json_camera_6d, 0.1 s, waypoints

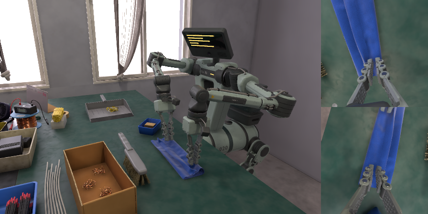R 35 129 1003, 12 99 -3, -91 10 -40, 8. L 119 189 835, -4 95 31, 91 -10 40, 8. Camera 1244, 0 -95 -32
{"right": {"position": [0.035, 0.129, 1.003], "rotation": [0.399, -0.072, -0.914, -0.909, 0.098, -0.405], "gripper": 0.008}, "left": {"position": [0.119, 0.189, 0.835], "rotation": [-0.411, -0.298, 0.862, 0.911, -0.097, 0.401], "gripper": 0.008}}

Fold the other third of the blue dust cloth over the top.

{"right": {"position": [0.035, 0.135, 1.005], "rotation": [0.400, -0.072, -0.914, -0.909, 0.099, -0.405], "gripper": 0.009}, "left": {"position": [0.117, 0.196, 0.835], "rotation": [-0.410, -0.297, 0.863, 0.912, -0.110, 0.396], "gripper": 0.009}}
